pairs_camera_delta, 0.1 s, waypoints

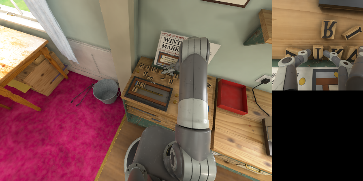R 359 -133 1038, -5 48 88, -93 -35 14, 39, tips 0 -33 176, 30 125 157, 0 29 178, -30 122 159. Base. Camera 879, 0 -50 -87

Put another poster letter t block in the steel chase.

position x=+3 y=+2 z=+1 rotation rx=-0.1 ry=+0.1 rz=-0.1 grip=+4 thumb thumb_x=+0 thumb_y=+0 thumb_z=+0 index index_x=+0 index_y=-1 index_z=+0 middle middle_x=+0 middle_y=+4 middle_z=+1 ring ring_x=+0 ring_y=+3 ring_z=-3 | base forward=+0 left=+0 turn_left=+0.0
